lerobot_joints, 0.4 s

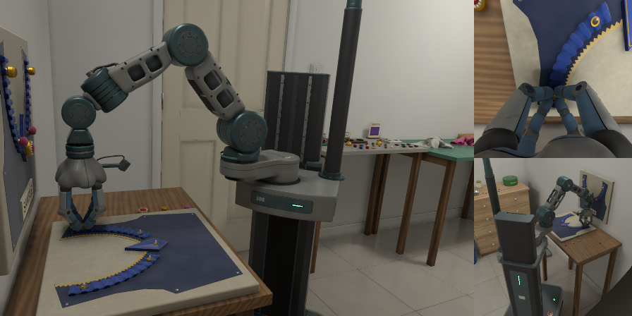R joints 28 17 32 100 0 48 -44, 494 -365 47, 0 0 -100, 100 -2 0, 10, tips 0 -13 158, 15 0 157, 0 16 159, -13 0 157. Torso joints 555. Base. Camera 1093 221 400, -92 -32 -22, -34 94 6
{"j1.pos": 28.2, "j2.pos": 16.6, "j3.pos": 31.9, "j4.pos": 99.7, "j5.pos": 0.1, "j6.pos": 48.4, "j7.pos": -43.7, "grip.pos": 6, "thumb_x.pos": 0.0, "thumb_y.pos": -12.7, "thumb_z.pos": 157.6, "index_x.pos": 15.3, "index_y.pos": 0.0, "index_z.pos": 156.8, "middle_x.pos": 0.0, "middle_y.pos": 15.9, "middle_z.pos": 158.6, "ring_x.pos": -13.1, "ring_y.pos": 0.0, "ring_z.pos": 156.7, "t1.pos": 555.3, "forward.pos": 0.0, "left.pos": 0.0, "turn_left.pos": 0.0}

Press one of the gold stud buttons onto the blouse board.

{"j1.pos": 28.3, "j2.pos": 16.4, "j3.pos": 34.1, "j4.pos": 99.2, "j5.pos": 0.2, "j6.pos": 47.0, "j7.pos": -43.5, "grip.pos": 0, "thumb_x.pos": 0.0, "thumb_y.pos": -6.2, "thumb_z.pos": 154.6, "index_x.pos": 9.1, "index_y.pos": 1.0, "index_z.pos": 154.0, "middle_x.pos": 0.0, "middle_y.pos": 4.5, "middle_z.pos": 153.3, "ring_x.pos": -7.4, "ring_y.pos": 1.0, "ring_z.pos": 154.0, "t1.pos": 554.0, "forward.pos": 0.1, "left.pos": 0.0, "turn_left.pos": 0.0}
